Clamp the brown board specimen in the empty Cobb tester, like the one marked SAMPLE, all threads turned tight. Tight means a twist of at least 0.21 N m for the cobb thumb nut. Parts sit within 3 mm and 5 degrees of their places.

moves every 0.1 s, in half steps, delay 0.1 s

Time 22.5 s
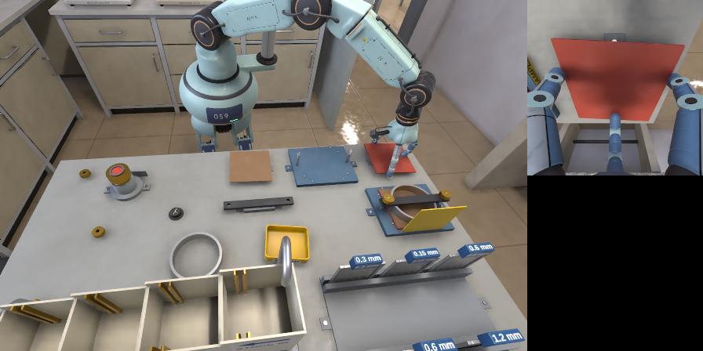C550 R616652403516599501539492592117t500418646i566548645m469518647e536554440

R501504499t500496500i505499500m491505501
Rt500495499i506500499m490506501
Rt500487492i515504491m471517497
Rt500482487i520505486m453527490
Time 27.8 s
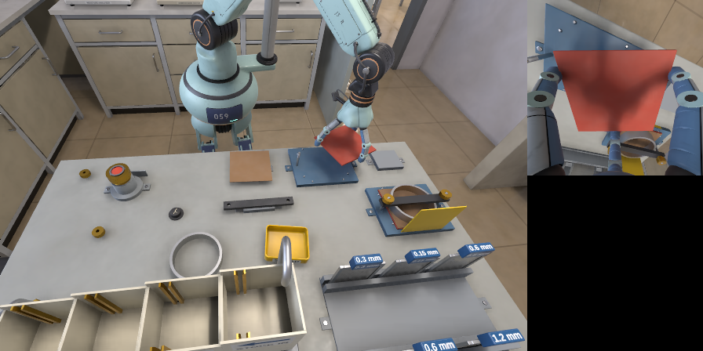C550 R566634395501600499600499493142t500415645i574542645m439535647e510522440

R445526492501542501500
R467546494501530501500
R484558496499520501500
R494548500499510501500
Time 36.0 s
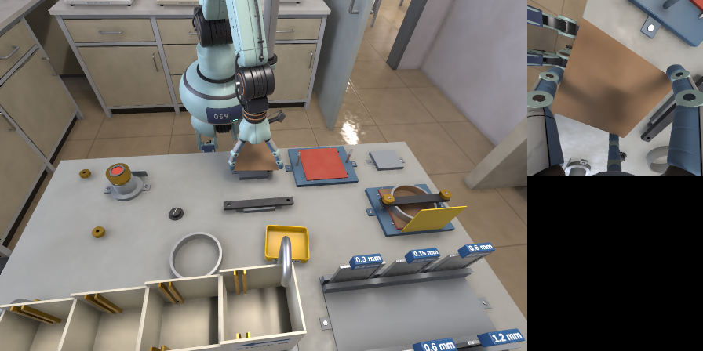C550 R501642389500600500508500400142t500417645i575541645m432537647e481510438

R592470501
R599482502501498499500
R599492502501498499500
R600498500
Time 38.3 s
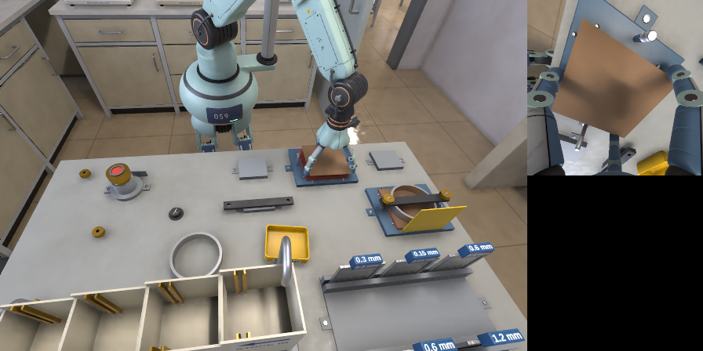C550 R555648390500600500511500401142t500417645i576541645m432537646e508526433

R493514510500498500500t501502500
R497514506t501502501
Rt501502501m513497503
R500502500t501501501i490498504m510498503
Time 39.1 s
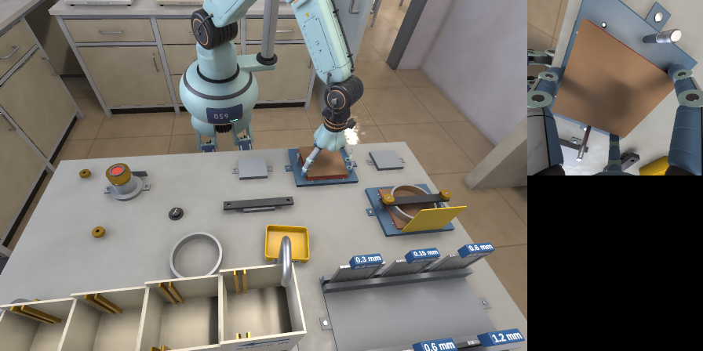C550 R554651392500600500513500401142t500416645i577542644m430538646e509527433

Rt500494497i505504496m492506496
Rt500497499i500502499m494504497
Ri497500501m497503497
Ri496499502
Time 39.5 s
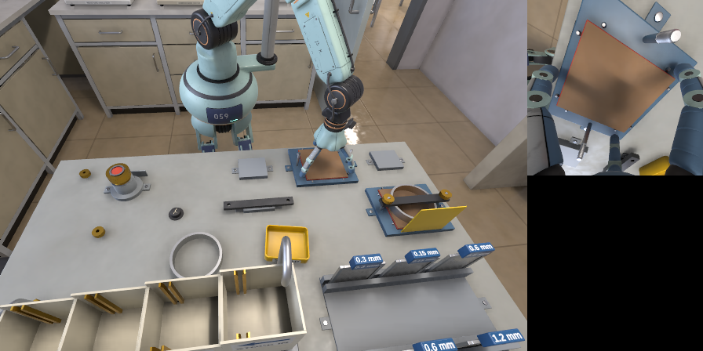C550 R554651392500600500513500401142t500410642i580545641m423543644e509527433

Rt500501500
hold
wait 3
R500488500
R499472499t500505503i496498503m503499503
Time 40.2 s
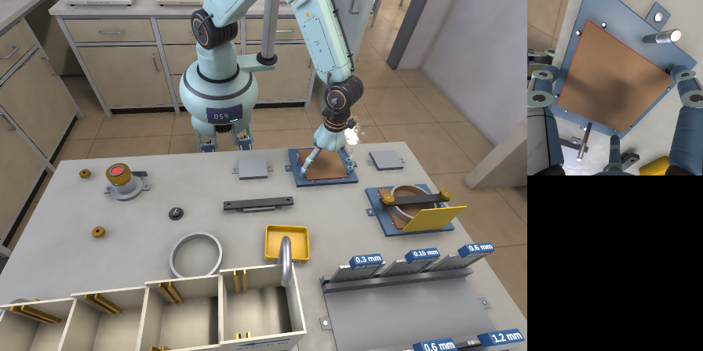C550 R554651392500600500513500401142t500411643i577544642m424544643e509527433

R490450490497498500500t500504502i498499501m501500501
R475434480493496499500t500509504i489494505m511494505
R452432461484494496500t500502502i496498503m505497503
R431440445474490495500t500501501i498499502m503498502
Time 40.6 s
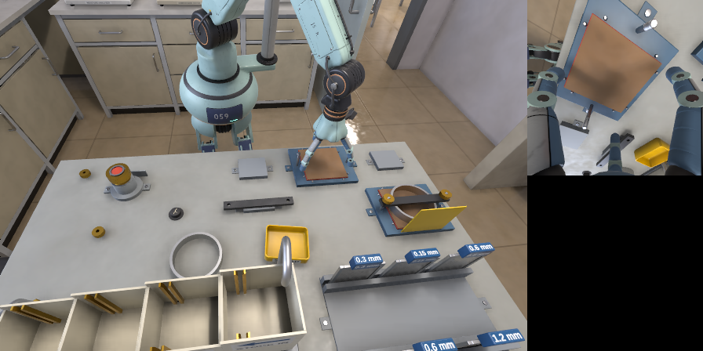C550 R550639389501600496515496401142t500418646i571541646m429541646e504521436

R421450438463486496500t500501500i498499500m501499500
R418456435455484499500t500503500
R418466435456484506500t500507502i489494503m511494503
R417474431459484511500t500502500i500501500m501500500
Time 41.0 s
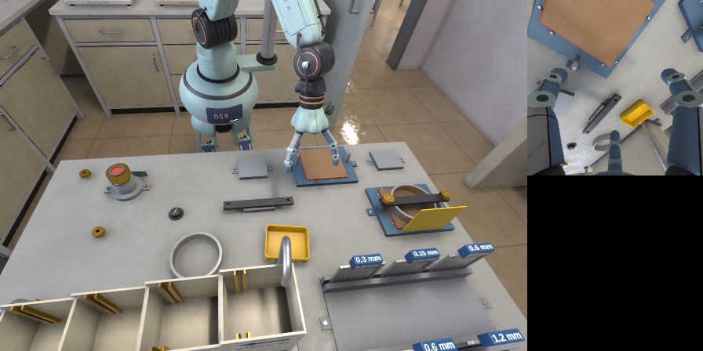C550 R533629374505595468525468408142t500420647i568539647m432539647e491511442

R417484428467486515500i502501499m498501499
R415488427475486518500t500498499
R415494424487486520500i502501499
R414498423497488521500
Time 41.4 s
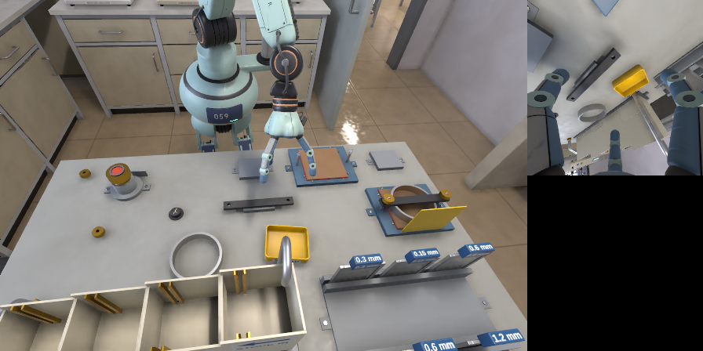C550 R515625358500586450539454421141t500421647i568539647m432539647e485508443

R414504423506488520500
R412508421516488518500
R416514422525488515500
R419518425532486510500
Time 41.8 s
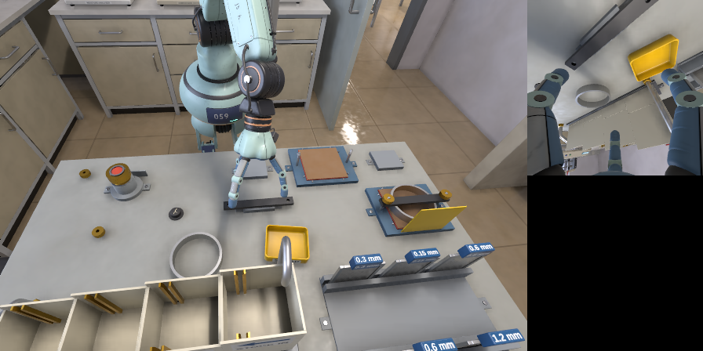C550 R496626342492590456552466421142t500421647i568539647m431539646e480513434

R419526425540484504500
R421530424544482497500
R421536424542484493500
R424536426535486492500
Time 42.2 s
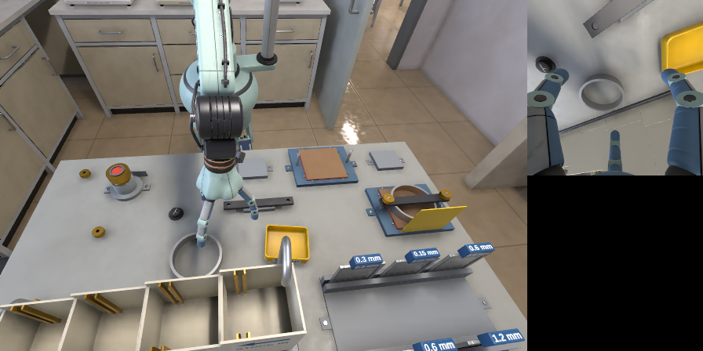C550 R478632326495599485562491422142t500421647i568539647m431539646e474528416

R435536440522490493500
R450538457510494495500
R471534476
R490528490500500500500
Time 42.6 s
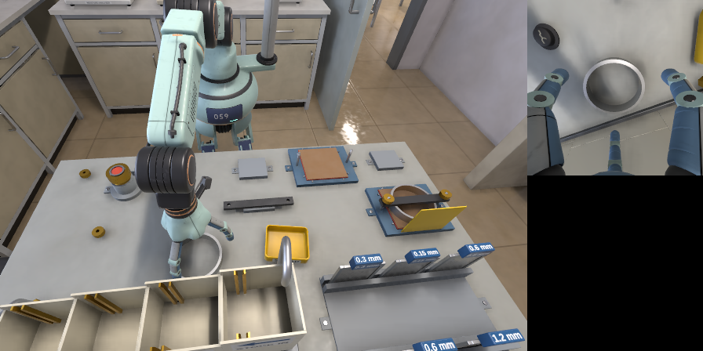C550 R465641316500600500566500425142t500421647i568539647m431539646e466553400

R498518496
R501510499
R500504500
hold
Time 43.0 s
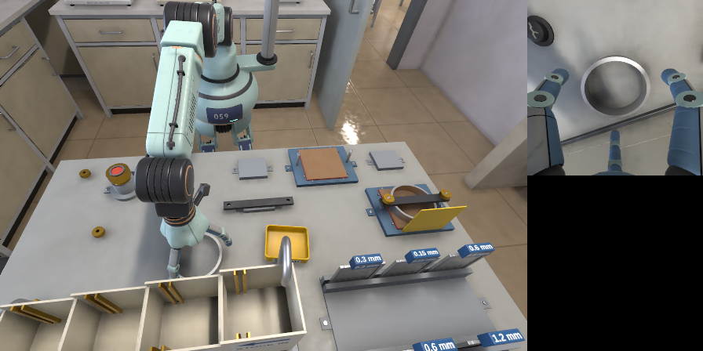C550 R465644315500600500566500425142t500421647i568539647m431539646e465558398

hold
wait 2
R500510497
R500524494
R500538494
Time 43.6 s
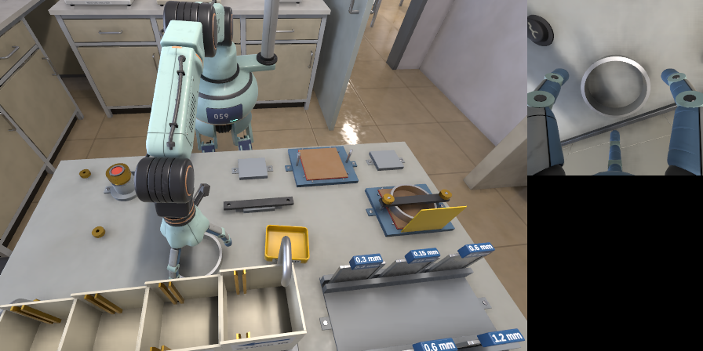C550 R465645315500600500566500425142t500421647i568539647m431539646e465558398

R500542497
R500536497
R500524500
R500512500
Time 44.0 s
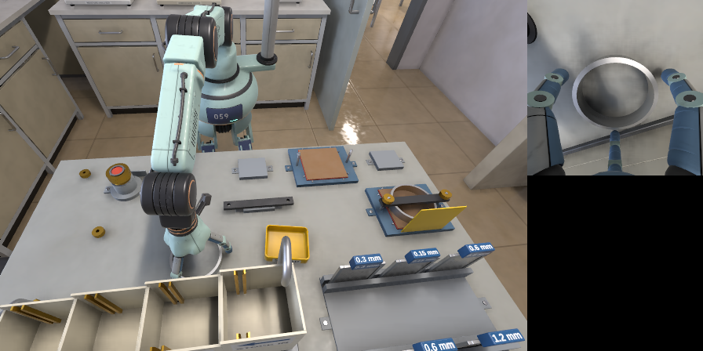C550 R465652314500600500566500425142t500421647i568539647m431539646e465564397

hold
hold
R500500500t500506500i495497500m506497500
Rt500513500i489494500m511494500
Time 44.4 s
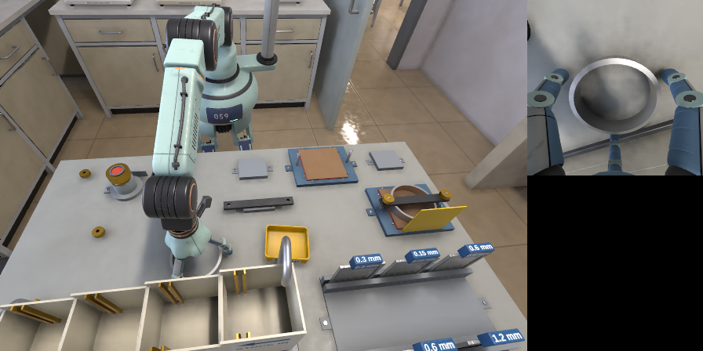C550 R465655314500600500566500425142t500421647i568539647m431539646e465565396

Rt500512500i490494500m511494500
Rt500508500i490494500m510494500
Rt500497500i499499500m501500500
Rt500504502i488493502m512493502
Rt500515503i475486502m524486502
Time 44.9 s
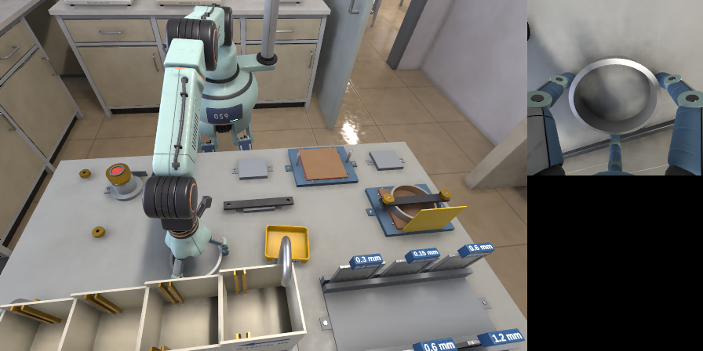C550 R465655314500600500566500425121t500431647i560534646m441534646e465565396

Rt500522502i467481499m533482499
hold
Ri468483499
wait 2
R500488500
R501472501
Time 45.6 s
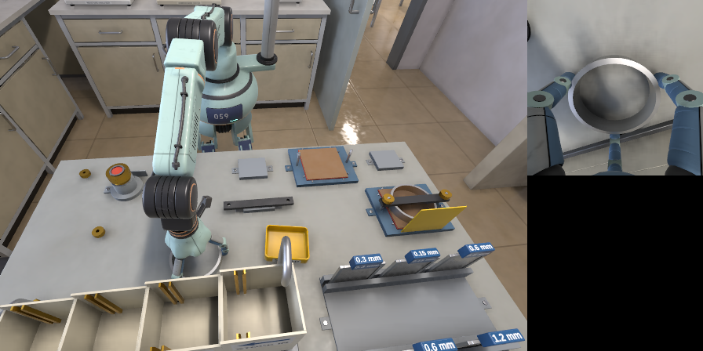C550 R465655314500600500566500425118t500431648i558533647m443532647e465565396

R507444507500498500500
R519424518500496500500
R541418535500494500500
R560426553500492500500
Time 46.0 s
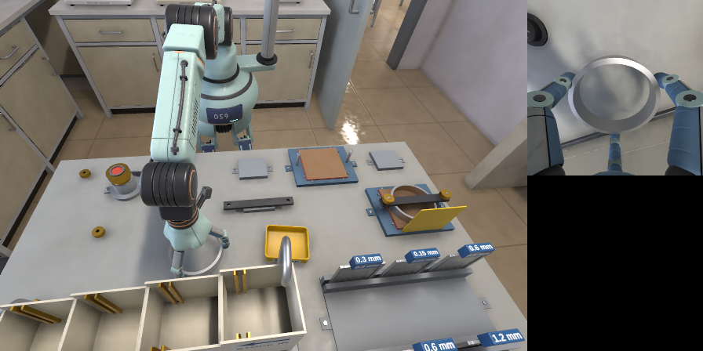C550 R466645315500600500567500426118t500431648i558533647m443532647e466557399

R575446567500490500500
R582466573500488500500
R584482578501488501500
R584490578503488500500
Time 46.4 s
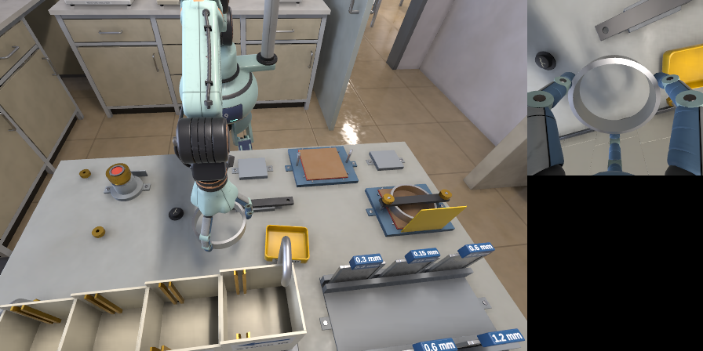C550 R482633329500600499572499431118t500431648i558533647m443532647e473537409

R586496577501488499500
R585498576501488499500
R586496577501488499500
R585496576501488501500
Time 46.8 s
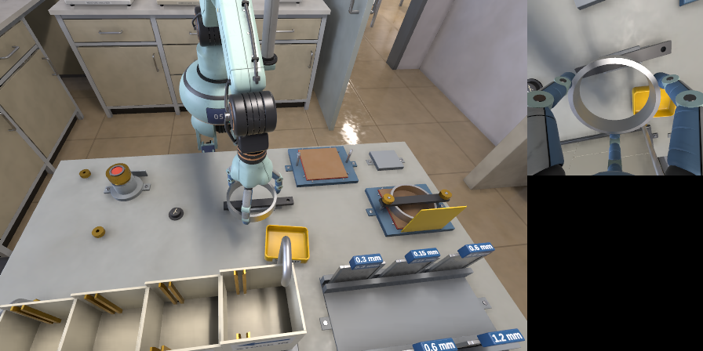C550 R500633346500600499578500438118t500431648i558533647m443532647e481527419

R586496577501486501500
R585498576501488499500
R584498578501488499500
R582496576501488499500
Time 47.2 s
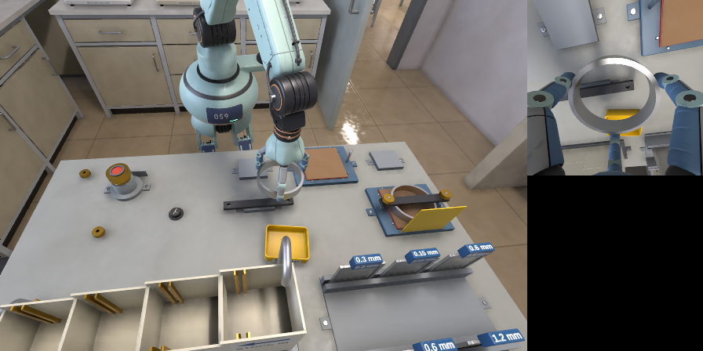C550 R519633362499600500584500445118t500431648i558533647m443532647e488521427

R585496576501488499500
R586496577501488499500
R583498575500488500500
R581500572500488500500
